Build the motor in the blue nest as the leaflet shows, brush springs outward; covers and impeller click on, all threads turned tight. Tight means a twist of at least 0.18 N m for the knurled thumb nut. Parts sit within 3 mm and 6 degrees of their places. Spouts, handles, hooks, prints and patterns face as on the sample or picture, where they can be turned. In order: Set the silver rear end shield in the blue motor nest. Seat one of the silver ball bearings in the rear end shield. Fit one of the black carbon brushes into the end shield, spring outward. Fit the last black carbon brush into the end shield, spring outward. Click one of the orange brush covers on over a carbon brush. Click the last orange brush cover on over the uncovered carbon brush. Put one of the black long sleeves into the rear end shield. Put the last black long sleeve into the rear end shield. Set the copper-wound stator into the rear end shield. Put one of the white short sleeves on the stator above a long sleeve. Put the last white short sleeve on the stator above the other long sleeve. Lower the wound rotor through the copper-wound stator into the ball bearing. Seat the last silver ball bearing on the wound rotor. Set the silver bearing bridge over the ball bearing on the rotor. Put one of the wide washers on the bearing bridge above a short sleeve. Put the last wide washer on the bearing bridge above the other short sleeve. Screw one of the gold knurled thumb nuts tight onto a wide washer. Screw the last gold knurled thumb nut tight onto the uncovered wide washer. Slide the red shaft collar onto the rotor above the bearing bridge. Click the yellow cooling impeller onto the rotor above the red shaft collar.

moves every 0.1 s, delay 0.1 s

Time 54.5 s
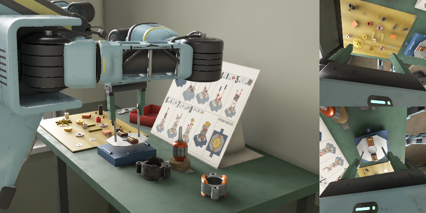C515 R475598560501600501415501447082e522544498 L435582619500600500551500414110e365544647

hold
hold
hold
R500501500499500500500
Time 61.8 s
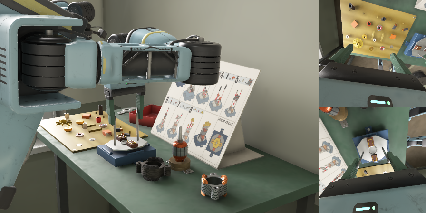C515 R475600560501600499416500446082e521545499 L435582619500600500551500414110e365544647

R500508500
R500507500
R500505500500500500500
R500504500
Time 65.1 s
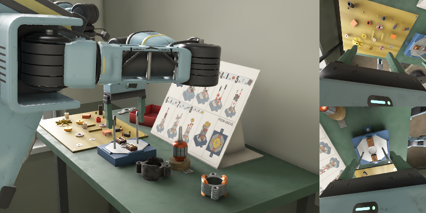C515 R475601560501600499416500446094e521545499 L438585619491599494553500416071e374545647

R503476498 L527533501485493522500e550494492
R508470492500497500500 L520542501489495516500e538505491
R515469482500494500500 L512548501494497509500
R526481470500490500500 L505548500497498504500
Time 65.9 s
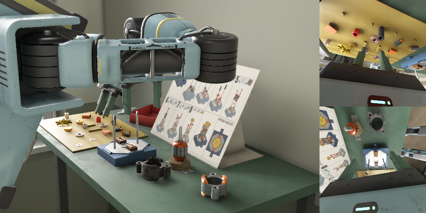C515 R491587544501600500428501431094e528538477 L448614619464589472562501421038e392553642

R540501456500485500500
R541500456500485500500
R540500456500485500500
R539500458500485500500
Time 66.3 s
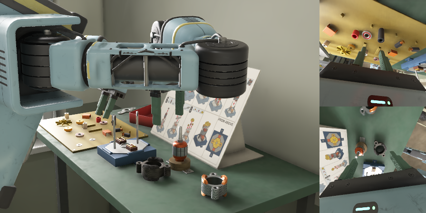C515 R508587524501600501445501417094e527539450 L448615619464589473562501421038e392553642

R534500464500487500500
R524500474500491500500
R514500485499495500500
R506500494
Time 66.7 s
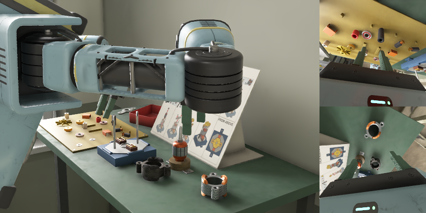C515 R523587509501600501461501408094e521540431 L448615619464589473562501421038e392553642

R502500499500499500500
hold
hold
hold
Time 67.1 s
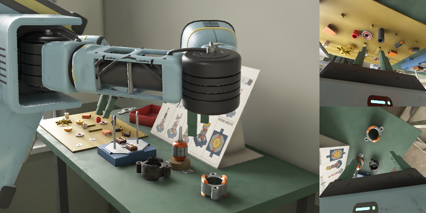C515 R524587507501600501463501407094e521540430 L448615619464589473562501421038e392553642

L500500501500506500500
L499500503500513501500
L498500507499523501500
L498500510499532502500e517493495
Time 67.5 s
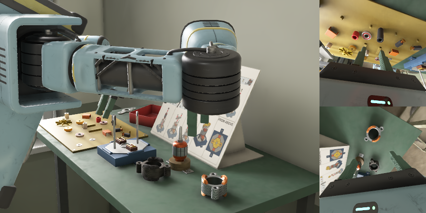C515 R524587507501600501463501407094e521540430 L448615620460589477551501414038e394553641

L499500512499540503500e519482495
Re500497500 L499499513500543503500e519477495
L499499513500541503500e514479496
L500499512500536502500e509486497
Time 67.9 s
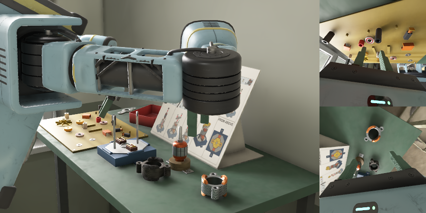C515 R524587507501600501463501407094e521539430 L447615625451587503495500400038e402545639

L500500508500526502500
L501500505500515501500
L500501502500506500500
hold
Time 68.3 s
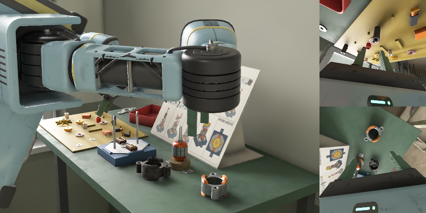C515 R524587507501600501463501407094e521539430 L447615629452586518464499407038e403544639

L500500500500500500500
hold
hold
L500503500
L500507500
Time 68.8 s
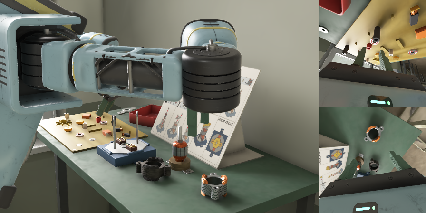C515 R524587507501600501463501407094e521539430 L447616629453586519462499407038e403544639

L499513500
L499516500
L500514500
L501509500
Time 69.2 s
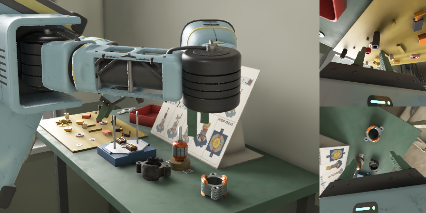C515 R524587507501600501463501407094e521539430 L447621629452586519462499407038e403547638

L500505500
hold
hold
L500500500500500500477
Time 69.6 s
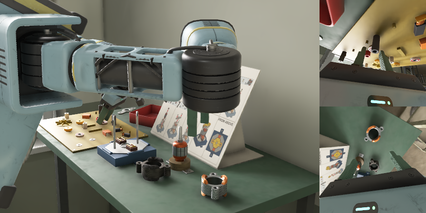C515 R524587507501600501463501407094e521539430 L447623629453586519462499407038e404548638

hold
hold
hold
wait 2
L500492500
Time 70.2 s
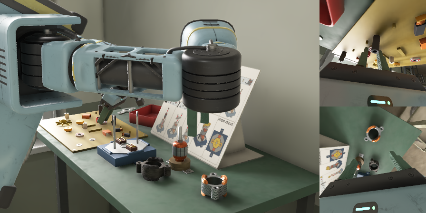C515 R524587507501600501463501407094e521539430 L447623629452586519462499407025e404548638

L501482498
L504466490500502500500e504477500
L508454479500505500500e511461496
L514451464500509500500e522453487
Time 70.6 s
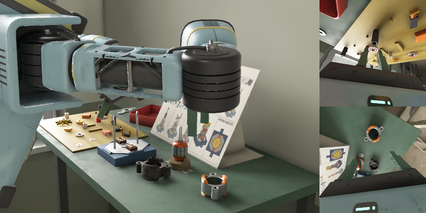C515 R524587507501600501463501407094e521539430 L448615627453586519461499408025e404543638

L519457451500513500500e531453477
L521471444500515501500e536467471
L521486442500514501500e537487469
L522495442499514500500e538500467
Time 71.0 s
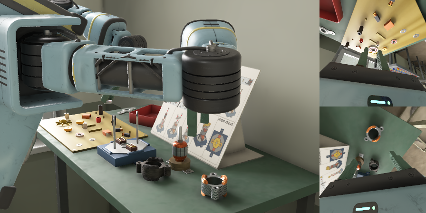C515 R524587507501600501463501407094e521539430 L456597605457586529444500417025e420524626

L522499442499515500500e536501464
L522501442500515500500e537495456
L523500442500515500500e534492451
L521501444499514500500e529497453
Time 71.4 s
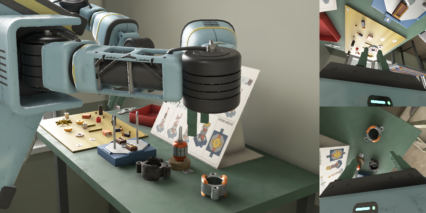C515 R524587507501600501463501407094e521539430 L464596584463586536429500430025e431524614

L519502449499513500500e524503457
L514506462500510500500e517507468
L509515477500506500500e511516480
L504529490e507524491
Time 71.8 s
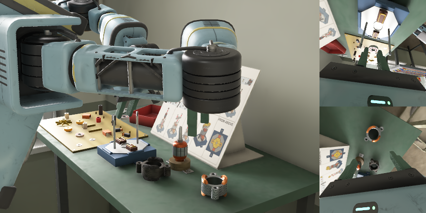C515 R524587507501600501463501407094e521539430 L472597562470585543417499444025e442524595

L502538497
L500535500
L500524500
L500512501
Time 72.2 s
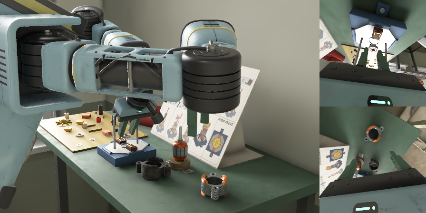C515 R524587507501600501463501407094e521539430 L474612560471585543416499446025e445536592

hold
hold
hold
L499501500
L499503500
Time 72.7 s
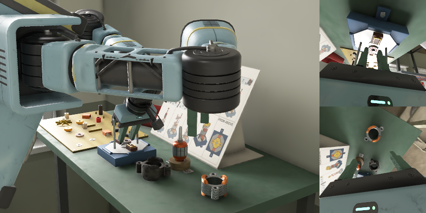C515 R524587507501600501463501407094e521539430 L474614560471586543416499446025e445536592

L499505501
L500506501499501499500
L500505500
L500503500500500500500
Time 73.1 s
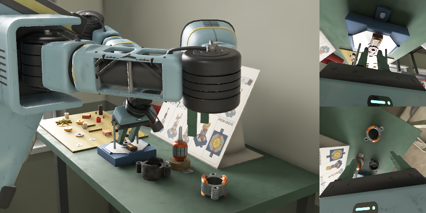C515 R524587507501600501463501407094e521539430 L473616560472586542416499446025e445538592

L500503500
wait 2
L500506501
L500510501499500500500
L499513502
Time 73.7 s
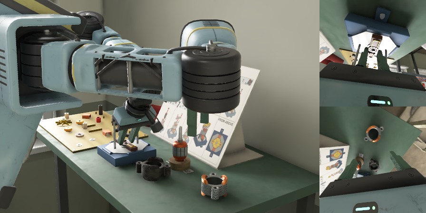C515 R524587507501600501463501407094e521539430 L473616560472586543416499446025e445538592

L499516502
hold
hold
hold
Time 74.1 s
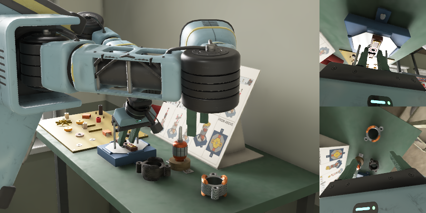C515 R524587507501600501463501407094e521539430 L473617560472586543416499446026e445539592

L499508501
L500503500500500500510
L500501500500500500509
L500499500
L499497501
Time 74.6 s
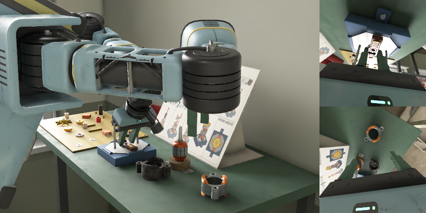C515 R524587507501600501463501407094e521539430 L473617560472586543416499446025e445538592

L499495502501501500490e500494500
L500495501501500500490e500493499
L500499501500500500490
L499505501
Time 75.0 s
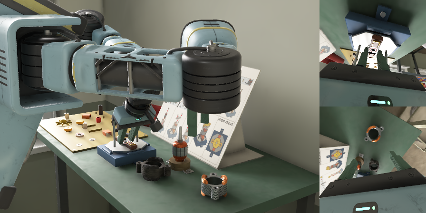C515 R524587507501600501463501407094e521539430 L473616561472586543416500447025e445537593

L498510501499500500500
L498513501499500500500
L497515503
L498514503499500500500
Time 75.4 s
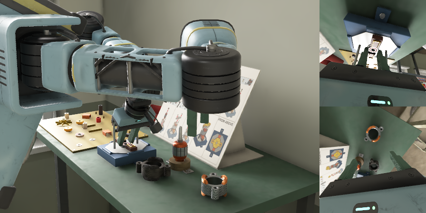C515 R524587507501600501463501407094e521539430 L473617561472586543415499447026e445538593

hold
hold
L498516502498500500500
L498517501
L498518501497500499500
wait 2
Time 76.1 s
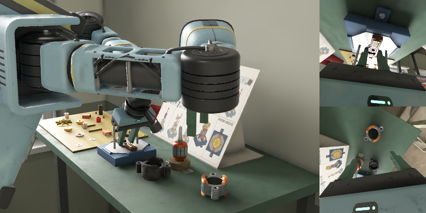C515 R524587507501600501463501407094e521539430 L473617561473587542415499447026e444538593

L499511500499500500500
L499505500500500500510
L500502500500500500509
L500501500
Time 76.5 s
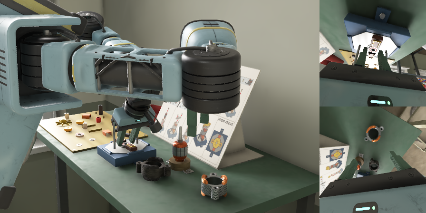C515 R524587507501600501463501407094e521539430 L473617561473586542415499447034e444538593

L499498500500500500500
L499495501501500500500
L500495501
L500497500501500501500
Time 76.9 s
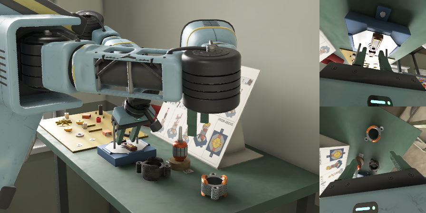C515 R524587507501600501463501407094e521539430 L473615561473586543415500447035e444537593

hold
L500500500500500500479
L500501500
L500503500
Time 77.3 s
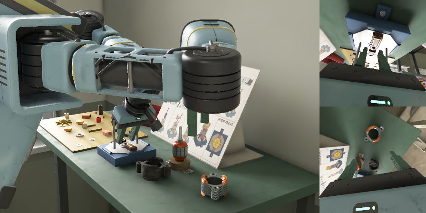C515 R524587507501600501463501407094e521539430 L473615561472586543415500447016e444537593

L499507501
L498511501499500500500e500504500
L498514501e500505500
L497517502498500501500
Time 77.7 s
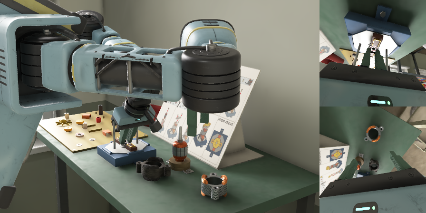C515 R524587507501600501463501407094e521539430 L473616561473586543415500447014e444537593

hold
L497517502
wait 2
L498510501499500500500
L499503500
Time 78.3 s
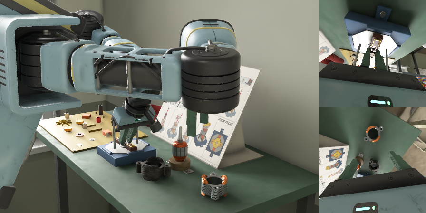C515 R524587507501600501463501407094e521539430 L473616561472586543415500447014e444537593

L498497501499499500500
R500500500 L495490505499495499500
L486476517497485497500
L477468529495474495500e473476550
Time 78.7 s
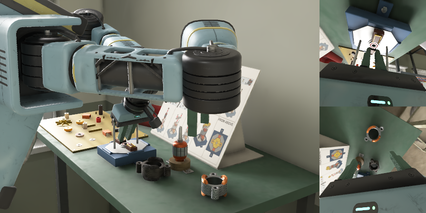C515 R524587507501600501463501407094e521539430 L471613562471587540418500442014e444536595

L471476542494464493500e460478562
L470490549493457491508
L480499555494454489500
L494502558496454489500
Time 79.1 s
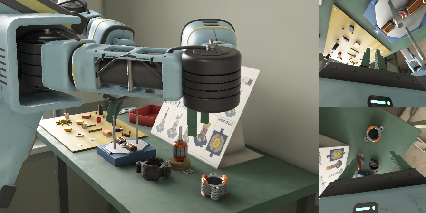C515 R524587507501600501463501407094e521539430 L459605584468594511469500405022e421529626

L506508558499456489500e454503535
L511515553500461490500e466506523
L510523538501473493500
L506526523501485496500
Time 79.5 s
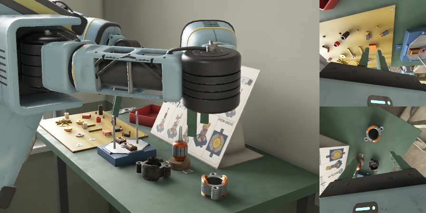C515 R524587507501600501463501407094e521539430 L462611605481598495524500403022e406532637

L503519509501494498500
L501507502
hold
L500500500
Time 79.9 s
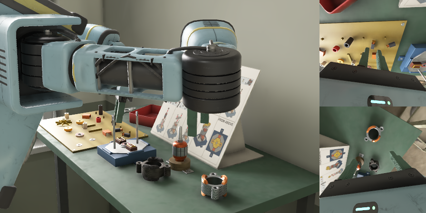C515 R524587507501600501463501407094e521539430 L463616607483598495530500404022e405535637

L500500500500500500500
L500503500500499500500
L500507500500498500500
L500512500
L500516500
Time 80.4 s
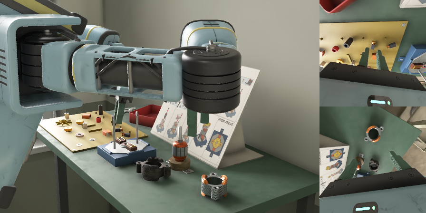C515 R524587507501600501463501407094e521539430 L463618608483598495531500405022e406536637

L499515500
L500510500
L500505500
hold
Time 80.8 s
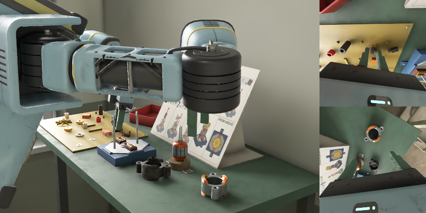C515 R524587507501600501463501407094e521539430 L463623608483598495531500405022e406539637

hold
L500500500500500500487
hold
hold
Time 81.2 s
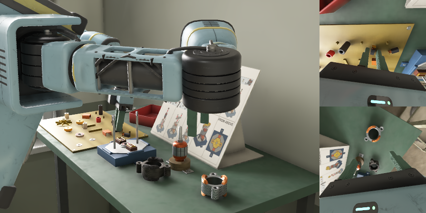C515 R524587507501600501463501407094e521539430 L463623608483598495531500405013e406539637

L500500500500500500497
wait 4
L500492499e502492499
L499481496500502500500
L498470485500510500500
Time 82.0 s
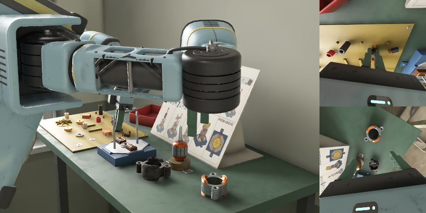C515 R524587507501600501463501407094e521539430 L463622607483598495531500405010e406538637

L496466472500518500500
L495475458500527500500
L495488447500534501500e526491483
L499497443500537501500e534495476
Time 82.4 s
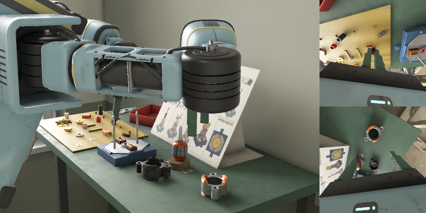C515 R524587507501600501463501407094e521539430 L461609594482598500500500400010e412530633

L507499444500538500500e538497470
L518500447500539500500
L526501449500538500500
L530501453499535500500
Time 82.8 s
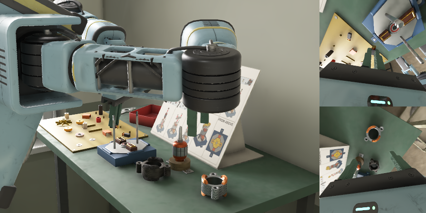C515 R524587507501600501463501407094e521539430 L466609570484598511446500416010e429531618

L529501460499531500500
L521506472500522500500e521504469
L512510483500513500500
L505508493500506500500
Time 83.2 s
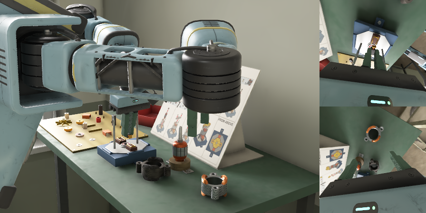C515 R524587507501600501463501407094e521539430 L476611555489598515418499443010e439533605

L502503499
L500500501500500499500
hold
hold
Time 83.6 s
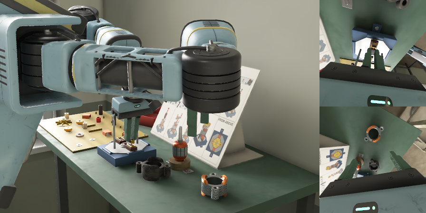C515 R524587507501600501463501407094e521539430 L477612554490598516416500446010e439534605

L500502501
L500503501
L500506501
L500507500
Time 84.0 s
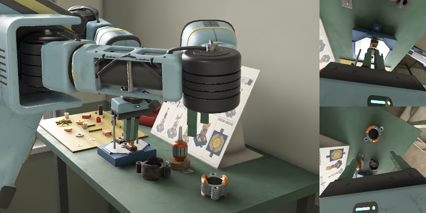C515 R524587507501600501463501407094e521539430 L477613554490598516416500446010e439534605

L500506500
L500503500
L501502499
L501501498
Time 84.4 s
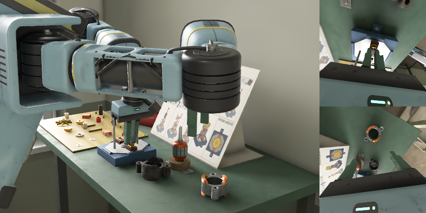C515 R524587507501600501463501407094e521539430 L477615554490598516416500446010e439535605

hold
hold
hold
L500501500500500500507
hold
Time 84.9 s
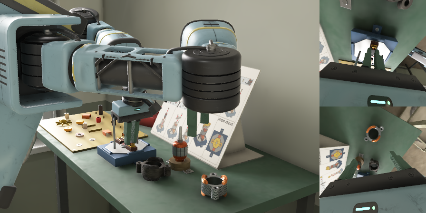C515 R524587507501600501463501407094e521539430 L477615554490598516416500446010e439535604

hold
hold
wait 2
L500496499
L500489499
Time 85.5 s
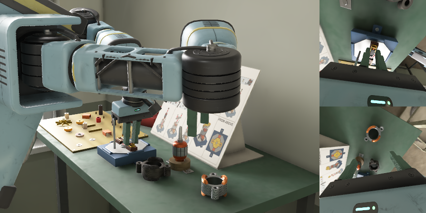C515 R524587507501600501463501407094e521539430 L477614554490598516416500446017e439535604

L499477501499500500500
L497464504498499499500
L492461511496497497500e484475521
L483468521493493495500
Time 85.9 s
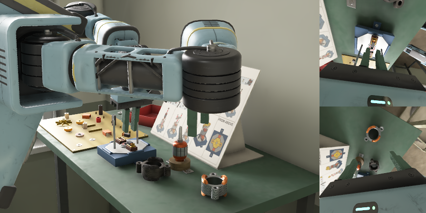C515 R524587507501600501463501407094e521539430 L476602556492599512417500445017e435528609

L477481533489490492500
L475493543486487489500
L483506550485486488505
L496519555486485487500e435524546
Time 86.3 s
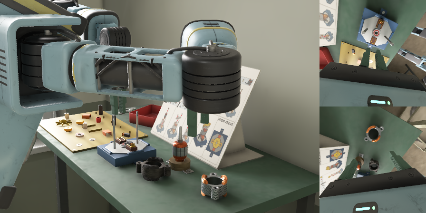C515 R524587507501600501463501407094e521539430 L467597573506600493428500431022e412529633

L508531554488486487500e445528532
L514538548490488488500e456532521
L513536537493491490500e471528511
L508526522496495494500
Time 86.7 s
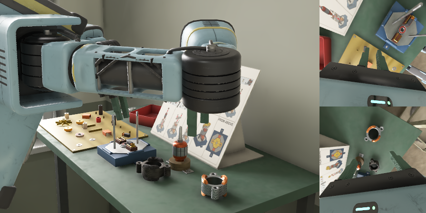C515 R524587507501600501463501407094e521539430 L470610591524595481440499420022e396538642

L504514509498498497500
L502506502500499499500
hold
hold
